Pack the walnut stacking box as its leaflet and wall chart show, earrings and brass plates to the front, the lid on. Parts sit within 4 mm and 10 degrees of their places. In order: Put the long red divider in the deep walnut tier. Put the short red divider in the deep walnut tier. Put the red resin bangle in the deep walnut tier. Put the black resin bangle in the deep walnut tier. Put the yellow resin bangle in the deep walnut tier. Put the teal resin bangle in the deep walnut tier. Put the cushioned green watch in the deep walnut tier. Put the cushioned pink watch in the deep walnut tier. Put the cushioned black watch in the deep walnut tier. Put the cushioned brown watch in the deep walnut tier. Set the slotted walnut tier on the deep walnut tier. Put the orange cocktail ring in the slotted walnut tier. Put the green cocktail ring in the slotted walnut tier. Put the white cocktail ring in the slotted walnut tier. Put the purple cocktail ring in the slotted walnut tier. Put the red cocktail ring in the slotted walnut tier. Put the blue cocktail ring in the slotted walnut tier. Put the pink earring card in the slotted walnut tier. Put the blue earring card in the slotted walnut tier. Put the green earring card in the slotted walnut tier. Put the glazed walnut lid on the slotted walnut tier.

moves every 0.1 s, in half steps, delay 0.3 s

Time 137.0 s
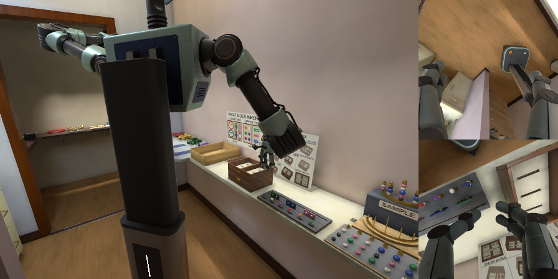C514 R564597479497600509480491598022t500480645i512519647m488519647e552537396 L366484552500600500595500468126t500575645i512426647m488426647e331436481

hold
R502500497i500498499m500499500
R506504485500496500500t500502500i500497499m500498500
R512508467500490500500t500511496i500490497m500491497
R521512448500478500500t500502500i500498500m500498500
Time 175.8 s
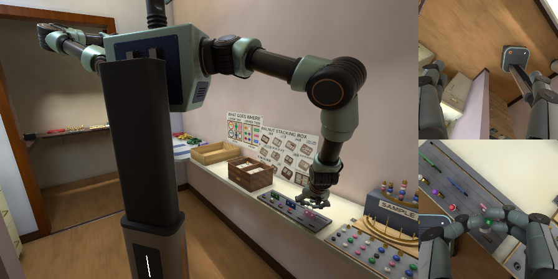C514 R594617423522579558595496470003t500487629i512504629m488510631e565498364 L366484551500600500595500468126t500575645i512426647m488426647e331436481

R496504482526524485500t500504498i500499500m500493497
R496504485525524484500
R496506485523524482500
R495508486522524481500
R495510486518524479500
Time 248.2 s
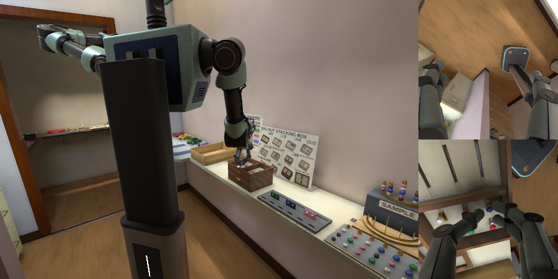C514 R542603515486599498405486474012t500485646i512514647m488514647e524547441 L366484552500600500595500468126t500575645i512426647m488426647e331437481

R548500416500576500500
R547504418500574500500
R547506418498576499500
R547506420498574499500
R547508420497572500500
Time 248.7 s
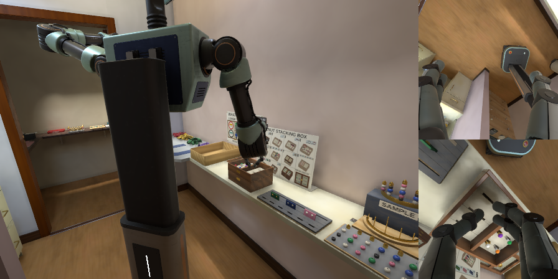C514 R554602496488599506407487534012t500485646i512514647m488514647e538547414 L366484551500600500595500468126t500575645i512426647m488426647e331437481

R548510419499574502500
R546510422500574500500
R546512419498574499500
R546514419497572500500
R547514420499574502500
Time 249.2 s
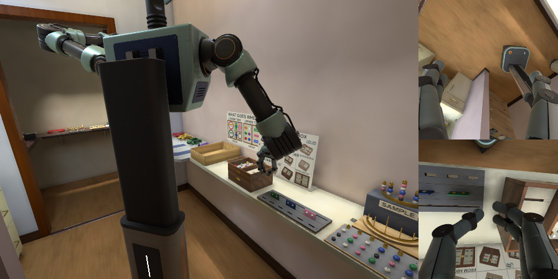C514 R567604475495599510450488586012t500485646i512515647m488514647e555533389 L366484551500600500595500468126t500575645i512426647m488426647e331436481

R546514422499574502500
R547516418497576500500
R545520419497574500500
R546520422499572502500
R546522422499572502500
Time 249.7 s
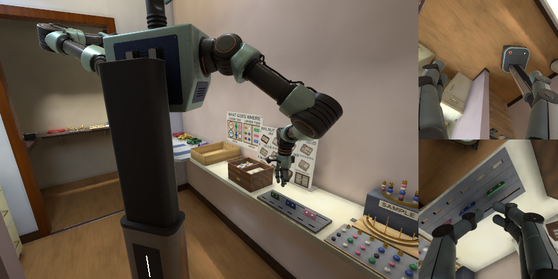C514 R579608453502600510516490598012t500485646i512515647m488514647e570510378 L366484551500600500595500468126t500575645i512426647m488426647e331436481

R542524427500568500500
R534524438500558500500
R528522449499546502500
R520522463499532502500
R511520478500520500500
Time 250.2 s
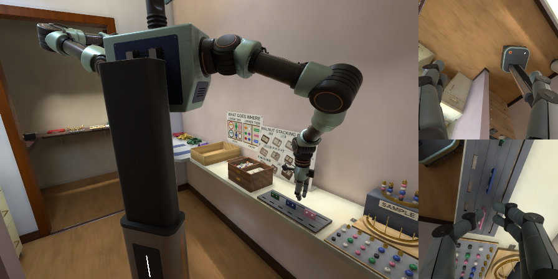C514 R591614434506600506572492569012t500485646i512515647m488514647e575499376 L366484551500600500595500468126t500575645i512426647m488426647e331436481

R506512489
hold
R498498499500500500500
hold
R501500498
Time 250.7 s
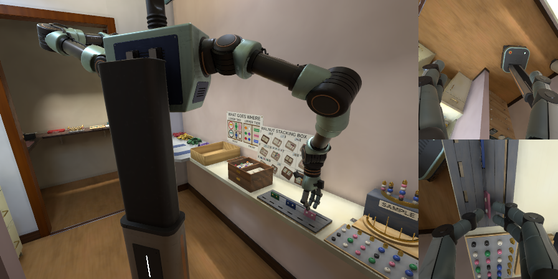C514 R595619427506600504585492552012t500485646i512515647m488514647e572502374 L366484551500600500595500468126t500575645i512426647m488426647e331436481

R506506499494500508500
R506514502487500518500
R503522502488500519500
R502526501493500512500
R500524500
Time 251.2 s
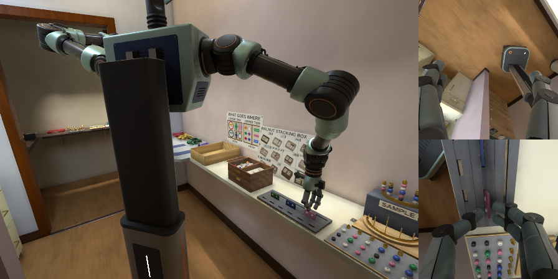C514 R596621427500600499586500552012t500485646i512515647m488514647e570507376 L366484551500600500595500468126t500575645i512426647m488426647e331436481

R498516499499500502500
R497508498
hold
hold
hold
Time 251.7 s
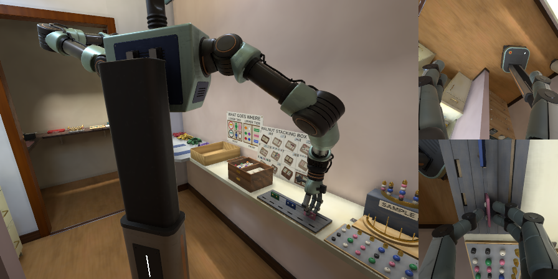C514 R596626427494600496585507551012t500485646i512515647m488514647e566516379 L366484551500600500595500468126t500575645i512426647m488426647e331436481

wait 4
Rt500506500i500494500m500494500
hold
Rt500506500i500494500m500494500
Rt500506500i500494500m500494500
R500492500t500503499i500497499m500497499
R498480499t500511494i500491495m500491495
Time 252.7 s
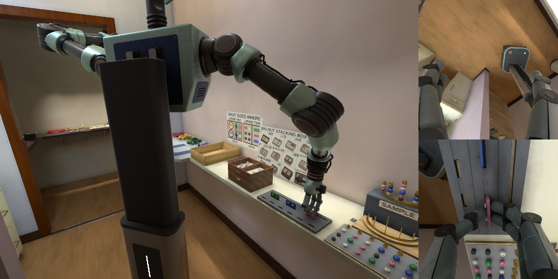C514 R596626427494600496585507551002t500490646i512510647m488509647e566516379 L366484551500600500595500468126t500575645i512426647m488426647e331436481

R499464502t500518489i500486492m500486492
R496446509t500521488i500484492m500484492
R488432526501500498500
R474430548
R463434570501502498500
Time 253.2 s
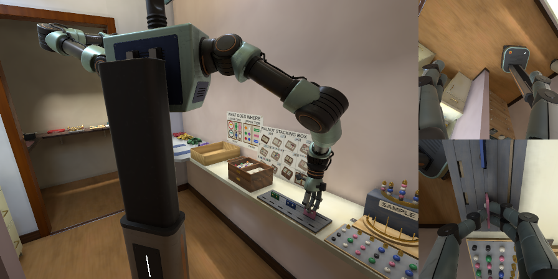C514 R596621428494600496586507551000t500492645i512508646m488508646e571508378 L366484551500600500595500468126t500575645i512426647m488426647e331436481

R459444582502502497500
R456454589
R455464591502500497500
R455470591504502495500
R454474595504502495500
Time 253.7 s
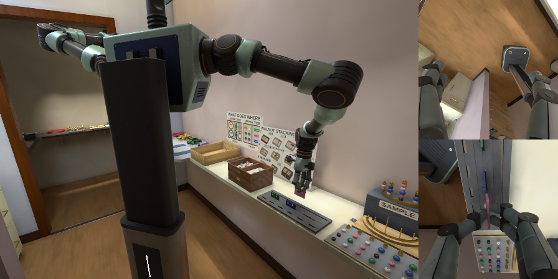C514 R586603447497600498586504551000t500492645i512508646m488507646e577503382 L366484552500600500595500468126t500575645i512426647m488426647e331436481

R454480595504500495500
R451484598504500495500
R451488596504502495500
R451490596504502495500
R452492594502500494500
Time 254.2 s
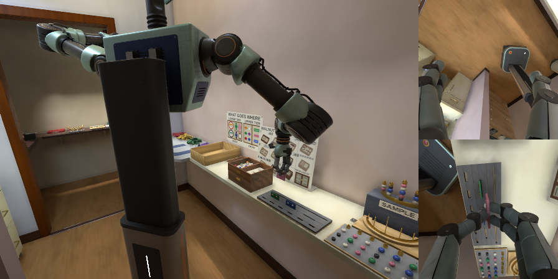C514 R575597471500600500586499550000t500492645i512508646m488507646e559533395 L366484551500600500595500468126t500575645i512426647m488426647e331436481

R452496594502500494500
R456502589
R459510582502502497500
R470522560504502495500
R486538529502500497500
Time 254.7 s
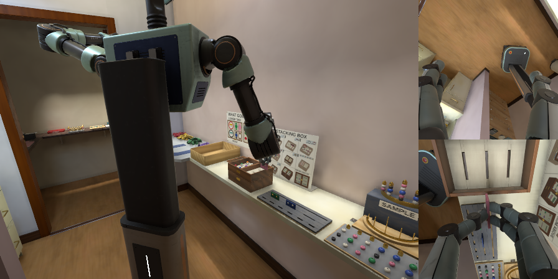C514 R562596497505600503587495549000t500492645i512508646m488507646e535548423 L366484551500600500595500468126t500575645i512426647m488426647e331436481

R498546506
R504538495
R502524494
hold
hold
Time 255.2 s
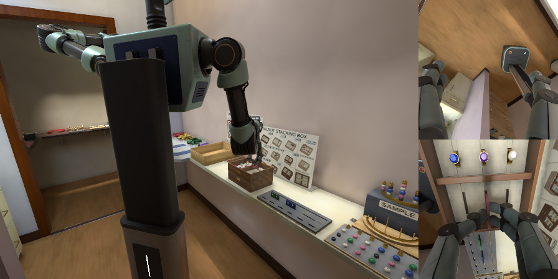C514 R557604508507600503587493549000t500492645i512508646m488507646e527549431 L366484552500600500595500468126t500575645i512426647m488426647e331437481

hold
R501502498
R501506498501500498500
R500508497502500497500
R500508497502500497500
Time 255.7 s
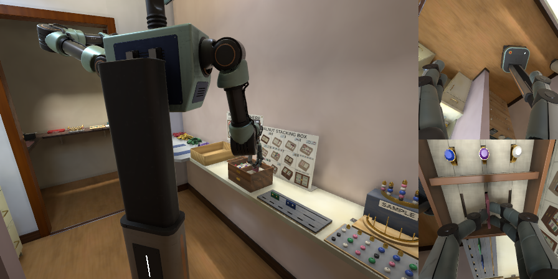C514 R557607508507600504587492549000t500492645i512508646m488507646e527549430 L366484552500600500595500468126t500575645i512426647m488426647e331437481

R501506496
R502508497
R501510498
R501510498
R501508498
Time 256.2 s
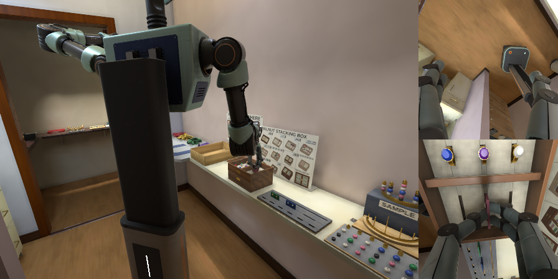C514 R557609508509600505587490548000t500492645i512508646m488507646e526549430 L366484551500600500595500468126t500575645i512426647m488426647e331437481

R500506497
hold
hold
hold
Rt500511494i500491496m500491496
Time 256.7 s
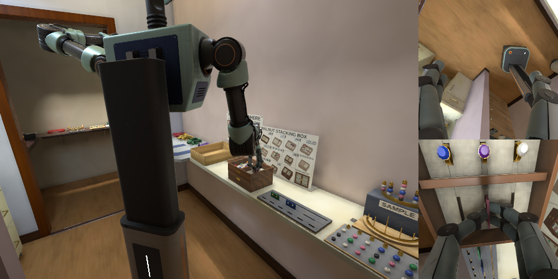C514 R557611508509600505587490548000t500492645i512508646m488507646e526549430 L366484552500600500595500468126t500575645i512426647m488426647e331437481

Rt500501500i500499500m500499500
Rt500499500i500501500m500501500
Rt500498500i500503500m500503500
Rt500497499i500504499m500504499
Rt500496500i500504500m500504500
Rt500496500m500504500
hold
R502492497t500498500
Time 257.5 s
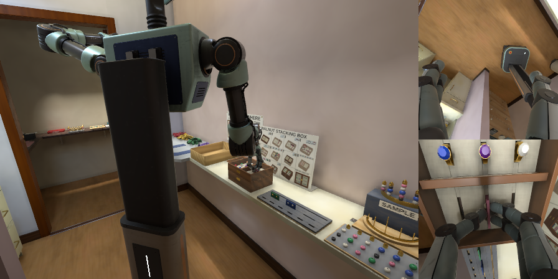C514 R557611508509600505587490548008t500487645i512512646m488512646e525549430 L366484552500600500595500468126t500575645i512426647m488426647e331437481

R502478497i500501500
R503464492
R506450485
R516454462
R531480428500498503500
